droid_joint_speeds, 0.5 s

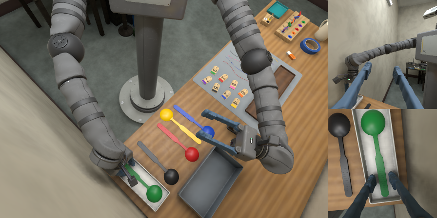R joints 78 2 -91 35 111 -83 5, 710 -35 23, 10 12 -99, 79 -62 0, 35. L joints 65 32 -50 38 -81 142 -153, 594 210 297, -32 -94 13, -94 30 -14, 60. Camera 760 47 787, -39 7 -92, -4 99 9

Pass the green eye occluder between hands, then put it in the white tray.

[0.10, 0.05, -0.07, 0.13, 0.11, -0.05, 0.09, 0.72, 0.00, 0.00, 0.00, 0.00, 0.00, 0.00, 0.00, 0.52]
